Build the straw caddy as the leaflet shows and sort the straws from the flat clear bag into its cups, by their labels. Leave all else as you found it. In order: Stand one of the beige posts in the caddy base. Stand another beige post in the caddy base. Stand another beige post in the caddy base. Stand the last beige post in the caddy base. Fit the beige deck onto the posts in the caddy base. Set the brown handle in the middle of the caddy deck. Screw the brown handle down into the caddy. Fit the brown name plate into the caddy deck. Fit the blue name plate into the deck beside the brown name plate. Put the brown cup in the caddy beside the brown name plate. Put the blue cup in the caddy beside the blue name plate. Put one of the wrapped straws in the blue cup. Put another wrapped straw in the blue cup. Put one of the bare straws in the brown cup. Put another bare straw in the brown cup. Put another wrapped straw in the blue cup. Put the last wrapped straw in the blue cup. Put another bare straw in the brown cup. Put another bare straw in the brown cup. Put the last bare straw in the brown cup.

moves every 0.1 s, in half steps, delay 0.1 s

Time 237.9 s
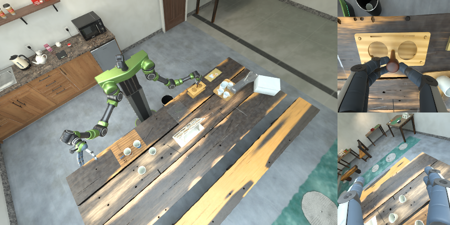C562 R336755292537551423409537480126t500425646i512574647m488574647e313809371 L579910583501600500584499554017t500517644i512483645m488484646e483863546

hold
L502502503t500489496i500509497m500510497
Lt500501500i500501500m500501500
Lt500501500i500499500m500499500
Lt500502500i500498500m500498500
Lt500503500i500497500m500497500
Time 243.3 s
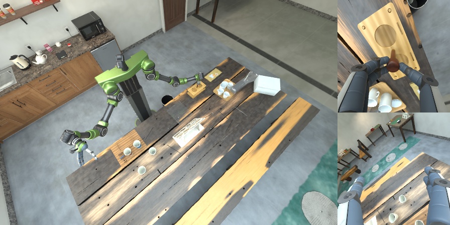C562 R337755292537551423409537480126t500425646i512574647m488574647e313809371 L578910584501600500490500599017t500518644i512483646m488484646e496851545

L498514501498512501500
L498514501500512503500
L498514501500512503500
L498514501501512502500
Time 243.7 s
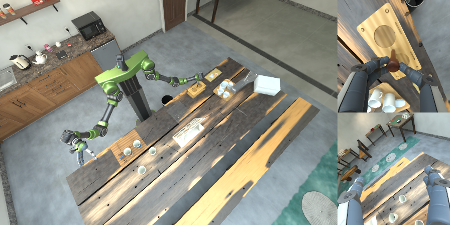C562 R337755292537551423409537480126t500425646i512574647m488574647e313809371 L578910584501600500496500600017t500518644i512483646m488484646e495852545

L498514501500512500500
L498514501500512500500
L498514501500512500500
L498514501500516500500
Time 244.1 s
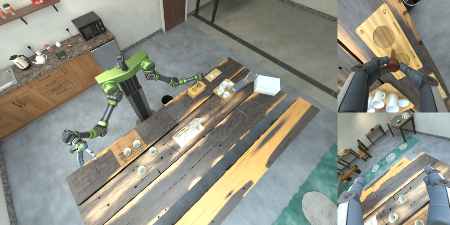C562 R337755292537551423409537480126t500425646i512574647m488574647e313809371 L578910584501600500502500600017t500518644i512483646m488485646e494853545

L498514501500522500500
L498514501498530501500
L498514501500532503500
L502502503500492500500
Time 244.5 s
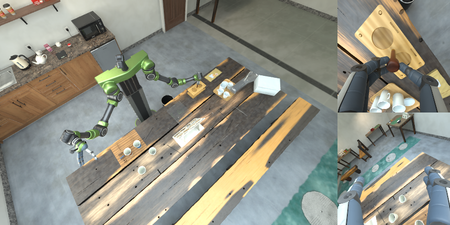C562 R337755292537551423409537480126t500425646i512574647m488574647e313809371 L578910584501600500512500599017t500518644i512483646m488485646e493855545

hold
hold
hold
hold
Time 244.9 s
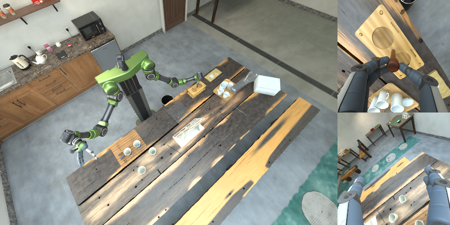C562 R337755292537551423409537480126t500425646i512574647m488574647e313809371 L578910584501600500509500600017t500518644i512483646m488484646e493855545

L500500503500502500500
hold
hold
hold
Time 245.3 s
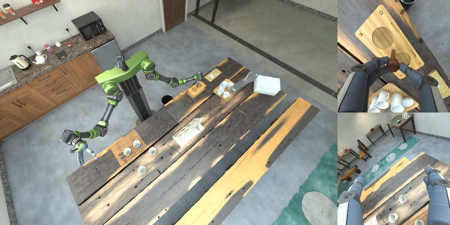C562 R337755293537551423409537480126t500425646i512574647m488574647e313809371 L579910584501600500510500600017t500518644i512483646m488484646e493855545

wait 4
Lt500485494i500513495m500512495
Lt500496499i500504499m500504499
Lt500501500i500499500m500499500
Lt500502500i500498500m500498500
Lt500503500i500497500m500497500
Lt500504500i500496500m500495500
L498500501t500507500i500493500m500491500
Lt500506501m500493500
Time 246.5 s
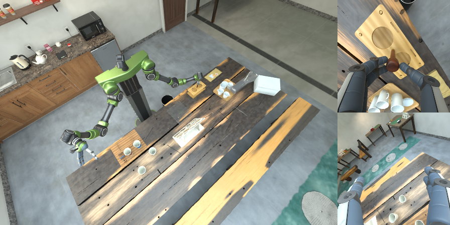C562 R337755293537551423409537480126t500425646i512574647m488574647e313809371 L579910584501600500510500600025t500522644i512479646m488480646e493855545

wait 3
Lt500501500
hold
hold
L498496501t500495500i500504500m500504500
L498482501500498500500t500495500
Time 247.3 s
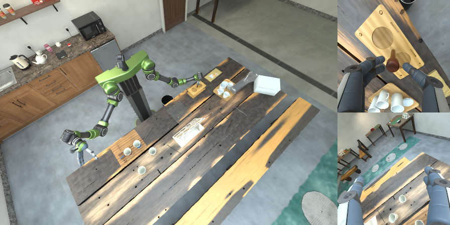C562 R337755293537551423409537480126t500425646i512574647m488574647e313809371 L579910584501600500510500600038t500528645i512473646m488473646e493855545

L497464500502500499500t500495500i500504500m500504500
L489438488507512500500t500495500i500504500m500504500
L475424469511528502500t500496500i500504500m500504500
L449430433517546510500i500504500m500504500
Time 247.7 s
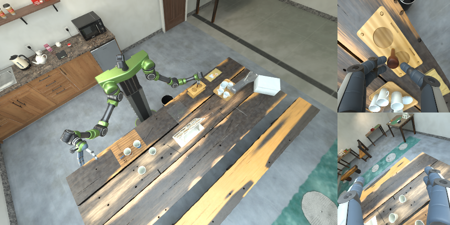C562 R337755293537551423409537480126t500425646i512574647m488574647e313809371 L579907584501600501509499600029t500523645i512477646m488477646e492855544

L425450401517556517500t500497499i500502500m500501500
L406478375516560525500t500490497i500506498m500506498
L395500364511558529500t500498500i500501500m500501500
L390518360507554530500t500494498i500506499m500506499
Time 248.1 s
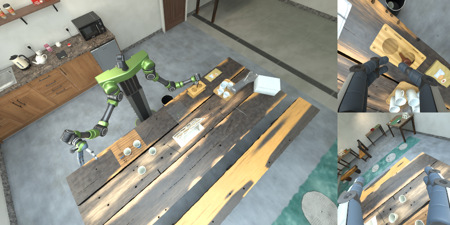C562 R337755293537551423409537480126t500425646i512574647m488574647e313809371 L571897573498600510533492594021t500518645i512481646m488481646e482865536

L387528362504552529500t500505501i500499501m500499501
L385534366503552528500t500505501
L383536367501552524500t500505502
L382540369500554520500
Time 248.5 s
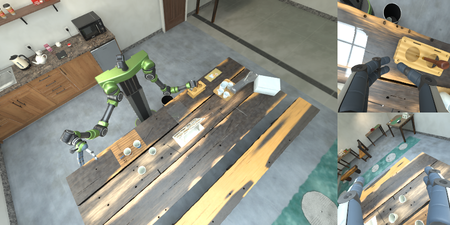C562 R337755292537551423409537480126t500425646i512574647m488574647e313809371 L551899548486597518564495577017t500517644i512483646m488484646e466874527

L382540369499556518500
L380542370497560517500
L381540371495562516500
L380540373495564516500
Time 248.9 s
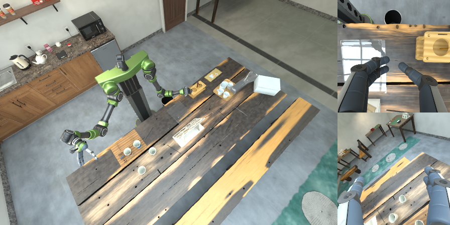C562 R337755292537551423409537480126t500425646i512574647m488574647e313809371 L532905527482596524584502554020t500519645i512482646m488483646e448880523

L376540375493566518500
L373538377492568516500
L370538380489568515500
L368536384486568515500
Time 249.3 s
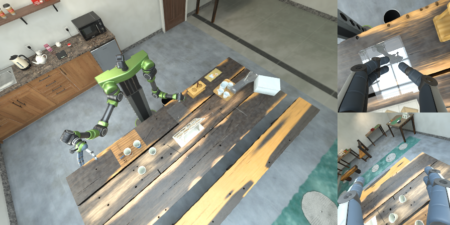C562 R337755292537551423409537480126t500425646i512574647m488574647e313809371 L512911507484595528597511521020t500519646i512482646m488483646e431882526

L365536386483568515500
L365534386479568513500
L366532385477568512500
L366530385474568512500
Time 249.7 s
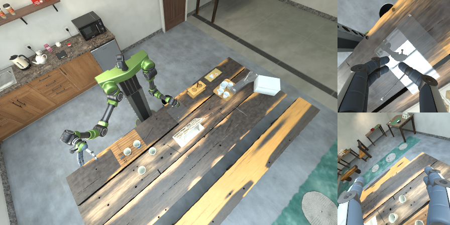C562 R337755292537551423409537480126t500425646i512574647m488574647e313809371 L494916490487595527598517487020t500519646i512482646m488483646e421882534

L366530385473568510500
L365528390471568508500
L372526400473566507500
L395520424478554507500
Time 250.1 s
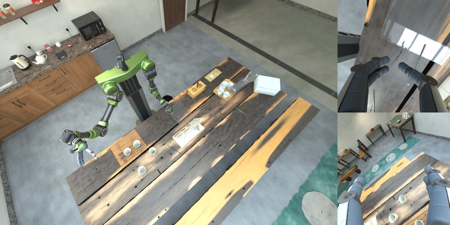C562 R337755292537551423409537480126t500425646i512574647m488574647e313809371 L473921471491598520585518450020t500519646i512482646m488483646e420881543

L422514448482538506500
L454508471489522505500
hold
hold
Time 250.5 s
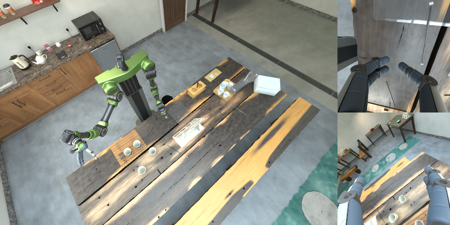C562 R337755292537551423409537480126t500425646i512574647m488574647e313809371 L456924459493599511565513425020t500519646i512482646m488483646e422880547

hold
L500500503
hold
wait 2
L501500504
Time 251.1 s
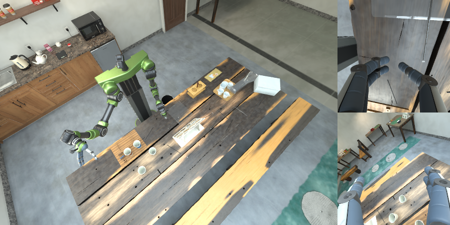C562 R337755292537551423409537480126t500425646i512574647m488574647e313809371 L455924458492599510564513424020t500519646i512482646m488483646e422880547

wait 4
B500497500
B499492500
B499487500
L497498500 B499482500
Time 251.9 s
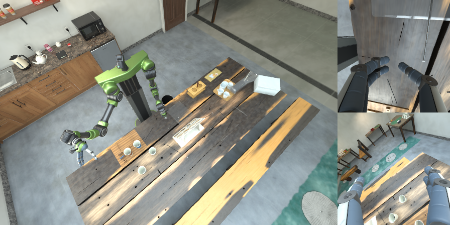C562 R337755292537551423409537480126t500425646i512574647m488574647e312809370 L455924458492599510564513424020t500519646i512482646m488483646e421880547

B498476500
B497471500
B497467500
B497462500
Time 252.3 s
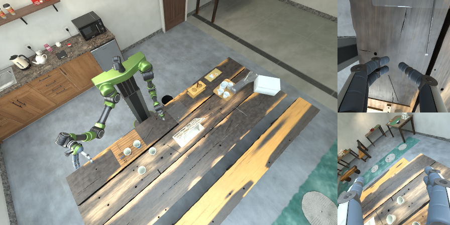C562 R328755287537551423409537480126t500425646i512574647m488574647e304809365 L446924452492599510564513424020t500519646i512482646m488483646e413880541

B497458500
B496454500
B496450499
B495446499
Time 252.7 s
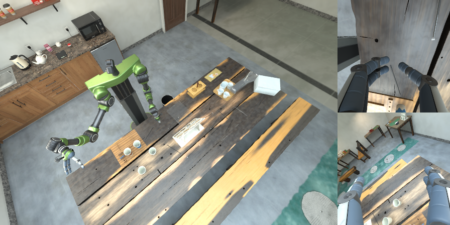C562 R316755278537551423409537480126t500425646i512574647m488574647e290809355 L435924444492599510564513424020t500519646i512482646m488483646e399880532

B495443500
B495441500
B495438500
B495437500
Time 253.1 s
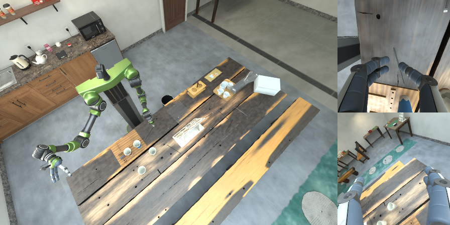C562 R295755264537551423409537481126t500425646i512574647m488574647e271809342 L413924429492599510564513424020t500519646i512482646m488483646e380880519

B495435500
B495434499
B494433499
B494433500
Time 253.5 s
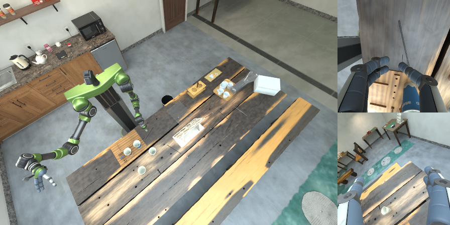C562 R273755249537551423409537481126t500425646i512574647m488574647e249809327 L391924414492599510564513424020t500519646i512482646m488483646e358880503

B494433500
B495433500
B495435500
B495436500
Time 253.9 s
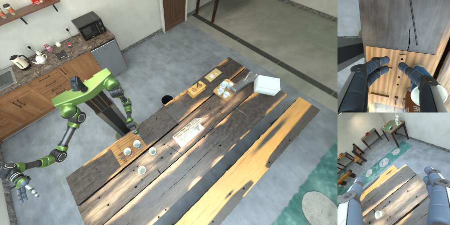C562 R252755235537551423409537481126t500425646i512574647m488574647e226809312 L371924400492599510564513424020t500519646i512482646m488483646e335880488

B495438500
B495440500
B495443500
B495446499
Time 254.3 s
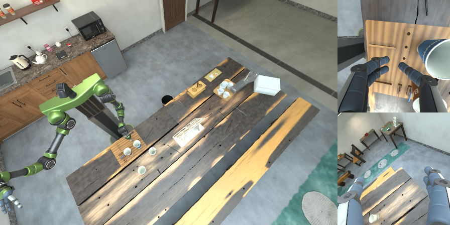C562 R228755218537551423409537481126t500425646i512574647m488574647e205809297 L347924384492599510564513424020t500519646i512482646m488483646e314880473

B496450499
B496454500
B497457500
B497461500
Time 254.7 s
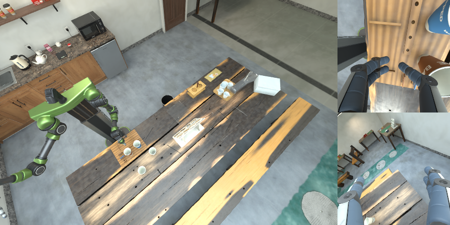C562 R210755206537551423409537481126t500425646i512574647m488574647e187809285 L329924372492599510563513424020t500519646i512482646m488483646e296880461

B497466500
B497471500
B498476500
B499481500
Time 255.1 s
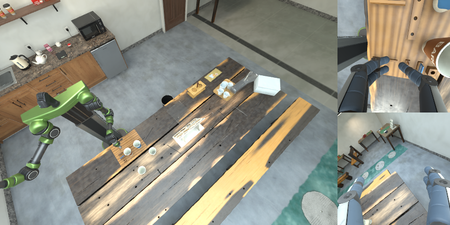C562 R199755199537551423409537481126t500425646i512574647m488574647e175809277 L318924364492599510563513424020t500519646i512482646m488483646e284880453

B499486500
B499492500
B500496500
B501493500
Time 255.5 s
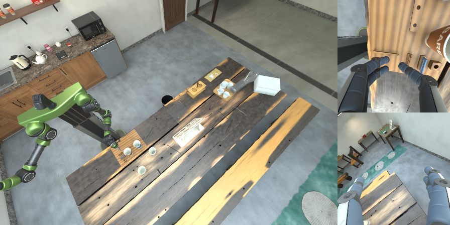C562 R193755195537551423409537481126t500425646i512574647m488574647e170809273 L312924360492599510563513424020t500519646i512482646m488483646e279880450

B501487500
B501485500
hold
hold
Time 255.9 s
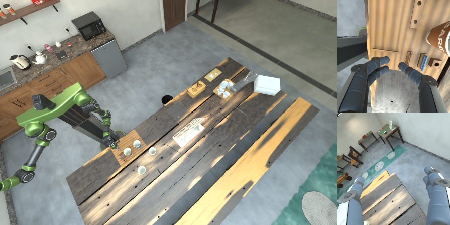C562 R192754193537551422409537481126t500425646i512574647m488574647e166809271 L310924358492599509563513424020t500519646i512482646m488483646e276880447

hold
hold
hold
hold
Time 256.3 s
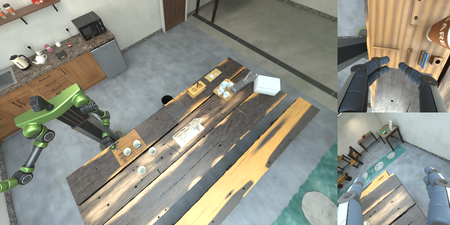C562 R189755191537551423409537481126t500425646i512574647m488574647e166809270 L308924356492599510563513424020t500519646i512482646m488483646e275880446

hold
hold
hold
hold
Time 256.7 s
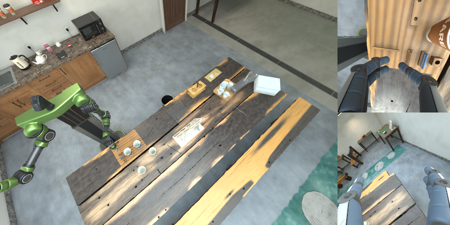C562 R189755192537551423409537481126t500425646i512574647m488574647e166809270 L308924357492599510563513424020t500519646i512482646m488483646e276880446

hold
hold
hold
L503506488
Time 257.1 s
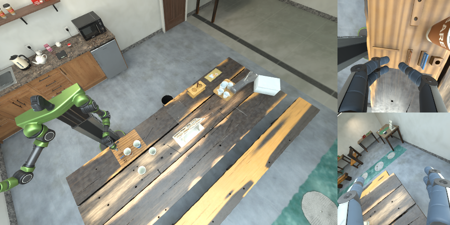C562 R190755192537551422409537481126t500425646i512574647m488574647e166809270 L308924357492599510563513424020t500519646i512482646m488483646e276880446

L509516471497500500500
L515534447497502500500
L521548430
L519558434
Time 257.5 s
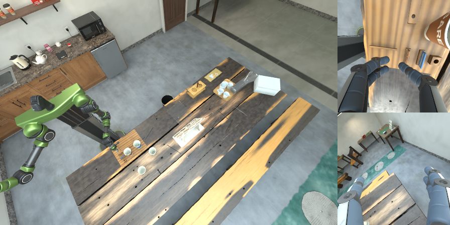C562 R189755191537551423409537481126t500425646i512574647m488574647e166809270 L309927353492599509563512424020t500519646i512482646m488483646e277881443

L515560452500502500500
L507550475
L503536490
L502520499500500500500
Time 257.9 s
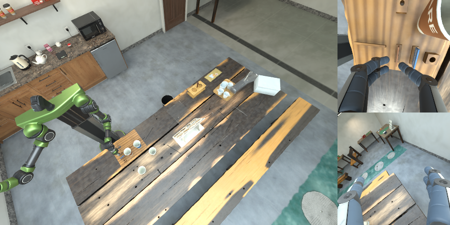C562 R190755191537551423409537481126t500425646i512574647m488574647e166809270 L312935344492599510562512423020t500519646i512482646m488483646e279882434

hold
hold
hold
hold
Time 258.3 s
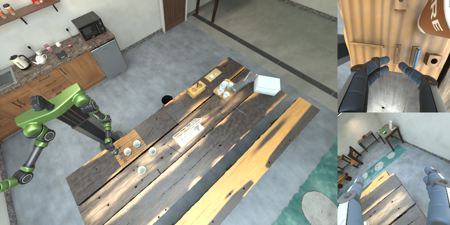C562 R189755192537551422409537481126t500425646i512574647m488574647e166809270 L312939343492599510562513423020t500519646i512482646m488483646e280882434

L502516503
L504534505499498498500
L504552505
L502558503
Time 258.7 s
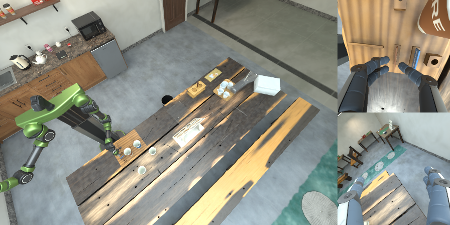C562 R189755191537551423409537481126t500425646i512574647m488574647e166809270 L312941343492599510563513423020t500519646i512482646m488483646e280882434

L502550503
L501534502
L501518502
hold
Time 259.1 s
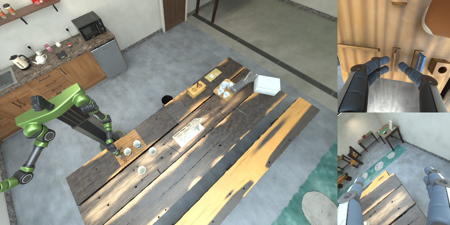C562 R189755192537551423409537481126t500425646i512574647m488574647e166809270 L313949343493599510563512423020t500519646i512482646m488483646e280882433

hold
Lt500496500i500503500m500503500
Lt500495500i500504500m500504500
Lt500495500i500504500
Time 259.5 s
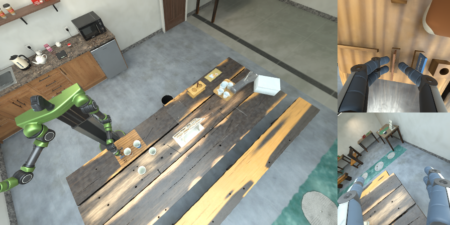C562 R189755192537551423409537481126t500425646i512574647m488574647e166809270 L313950343493599510563512423019t500519646i512482646m488483646e280882433

Lt500495500i500504500m500504500
Lt500495500i500504500m500504500
Lt500495500i500504500m500504500
Lt500495500i500504500m500504500
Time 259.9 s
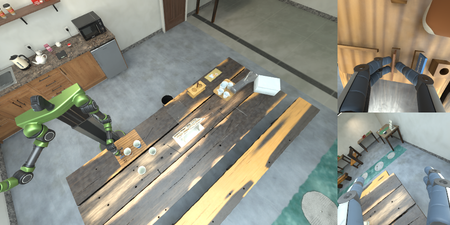C562 R189755192537551422409537481126t500425646i512574647m488574647e166809270 L313950343493599510563512423007t500512646i512488646m488488646e280882433

Lt500495500i500504500m500504500
Lt500500499i500502500m500499500
Lt500491495i500506497m500506497
Lt500483490i500513494m500513494
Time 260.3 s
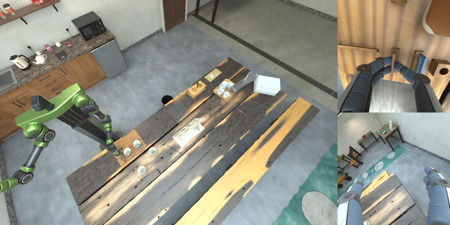C562 R189755192537551422409537481126t500425646i512574647m488574647e166809270 L313950343493599509563512423002t500509646i512490647m488490647e280882433

Lt500477486i500517491m500518491
Lt500478488
Li500517492
Lt500480489
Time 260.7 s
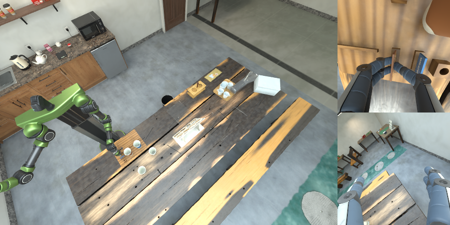C562 R189755192537551423409537481126t500425646i512574647m488574647e166809270 L313950343493599510563512423000t500506644i512491646m488491646e280882433

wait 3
L500482503
L503462500500496503500
L510432490491478511500
L521410475481458521500
L535398460471434531500
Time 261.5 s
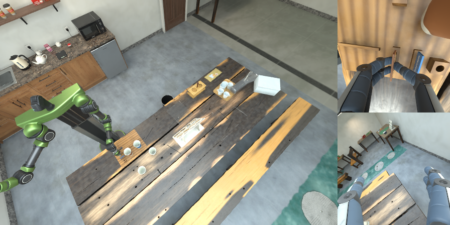C562 R189755192537551422409537481126t500425646i512574647m488574647e166809270 L313945343491599508565512425000t500506644i512491646m488491646e280882433

L548398450464418539500
L561408448462408543500
L572422450460404544500
L585436453461402541500
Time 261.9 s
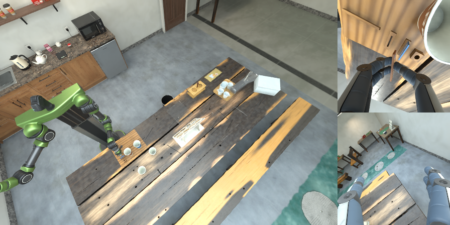C562 R189755192537551422409537481126t500425646i512574647m488574647e166809270 L319929335473595483587517454000t500506644i512491646m488491646e281882429

L593448462462400540500
L605460470464400539500
L612470480465400540500
L618478493467398539500
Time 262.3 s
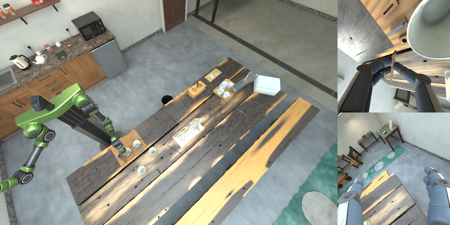C562 R189755192537551423409537481126t500425646i512574647m488574647e166809270 L333920326471581449594533500000t500506644i512491646m488491646e283882425

L625484505467398539500
L628488523468398541500
L629492537466398542500
L628494553467398544500
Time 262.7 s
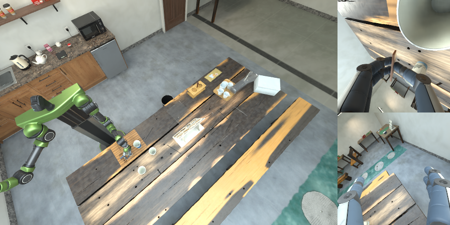C562 R189755192537551423409537481126t500425646i512574647m488574647e166809270 L350917325488566426576554536000t500506644i512491646m488491646e286882423

L624496568467400544500
L620496583469400545500
L614496595467400546500t500481490i500518491
L606496604467400546500
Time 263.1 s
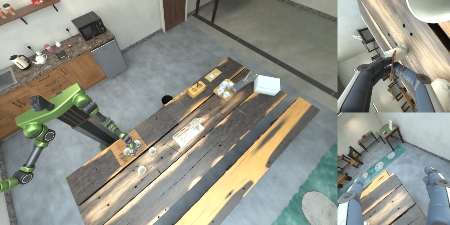C562 R189755192537551423409537481126t500425646i512574647m488574647e166809270 L371916332518552417533576556000t500506644i512491646m488491646e288882422

L600496610467400546500
L593498613466400545500
L588500617467400544500
L581506621469400542500
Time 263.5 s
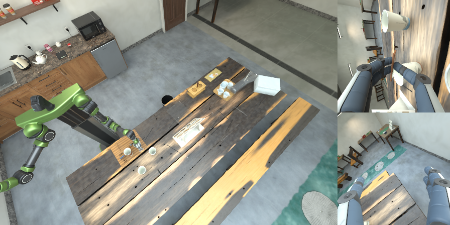C562 R189755192537551423409537481126t500425646i512574647m488574647e166809270 L391915351553547430476588541000t500506644i512492646m488491646e290882422

L575508623471398541500
L569512625472396540500
L562512626471396538500
L555510626471396538500
